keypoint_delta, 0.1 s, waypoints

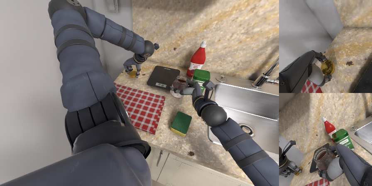R 180 391 444, -68 33 66, 70 0 72, 55, tips 15 13 124, 20 82 125, 4 84 125, -13 86 121, -28 83 110. L -35 448 617, 0 100 -1, 73 -1 -68, 49, tips 15 -21 124, 23 -87 126, 5 -84 125, -10 -43 56, -22 -42 51. Camera 491, 0 70 71, 100 0 0

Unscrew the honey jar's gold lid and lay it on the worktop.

R499499500511501510490501489t503551481i500470493m501482496r501492500l501496501 L499526499487501512508499492t505450476i499525496m501527492r500500500l501502501
